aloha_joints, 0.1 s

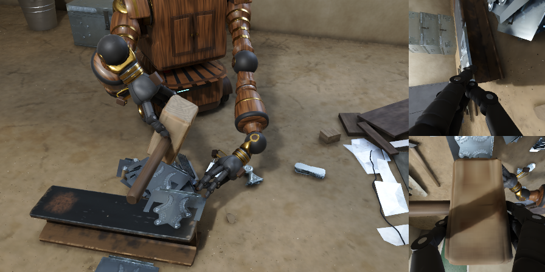R joints 62 22 72 46 -110 -134, 728 -317 441, 39 44 -81, -79 61 -5, 90, tips 0 -53 145, 23 55 146, 0 55 146, -23 54 147. L joints 56 -19 10 67 -51 -101, 707 -205 133, 23 -90 -37, -9 36 -93, 0, tips 0 -25 136, 23 -9 156, 0 -33 156, -23 -10 155. Torso joints 24. Camera 1569 -591 1004, -75 33 -57, 42 91 -2
[0.984, -0.339, 0.175, 1.175, -0.888, -1.764, 0.00, 0.000, -0.025, 0.136, 0.023, -0.009, 0.156, 0.000, -0.033, 0.156, -0.023, -0.010, 0.155, 1.084, 0.381, 1.264, 0.808, -1.928, -2.344, 0.71, 0.000, -0.053, 0.145, 0.023, 0.055, 0.146, 0.000, 0.055, 0.146, -0.023, 0.054, 0.147, 0.024]

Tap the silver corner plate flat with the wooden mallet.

[0.987, -0.339, 0.171, 1.178, -0.887, -1.767, 0.00, 0.000, -0.032, 0.130, 0.023, -0.009, 0.156, 0.000, -0.023, 0.155, -0.023, -0.009, 0.155, 1.087, 0.381, 1.269, 0.808, -1.929, -2.343, 0.60, 0.000, -0.021, 0.142, 0.023, 0.034, 0.146, 0.000, 0.034, 0.147, -0.023, 0.037, 0.148, 0.024]
